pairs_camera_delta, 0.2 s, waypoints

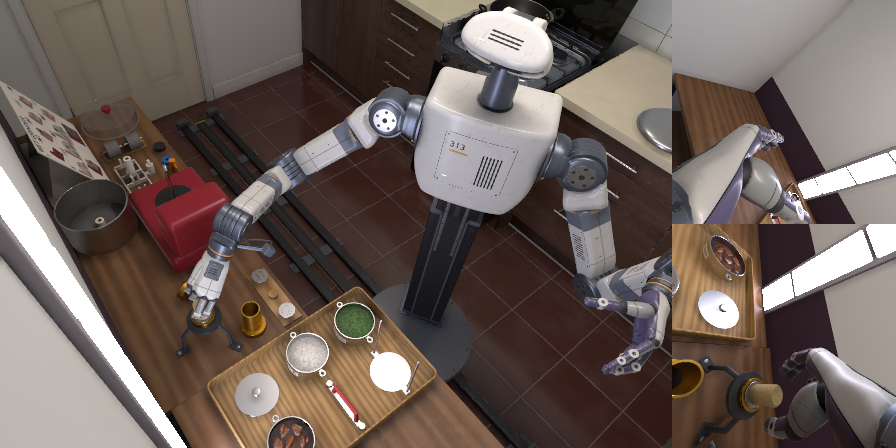R -319 181 1227, -44 50 74, -13 78 -61, 63, tips 15 7 125, 24 85 125, 6 85 125, -10 40 63, -22 40 56. L 478 196 907, -99 13 1, -11 -89 45, 96, tips 15 12 123, 21 -106 124, 4 -106 125, -13 -107 122, -28 -104 102. Base. Camera 1270, 4 -63 -77

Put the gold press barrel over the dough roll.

R: position x=+43 y=-6 z=+9 rotation rx=+1.8 ry=+1.8 rz=-11.3 grip=+1 thumb thumb_x=+0 thumb_y=-1 thumb_z=+0 index index_x=+0 index_y=+1 index_z=+0 middle middle_x=+0 middle_y=+1 middle_z=+0 ring ring_x=+0 ring_y=+0 ring_z=+1 little little_x=+0 little_y=+0 little_z=+1 | L: position x=+0 y=+0 z=+0 | base forward=+0 left=+0 turn_left=+0.0
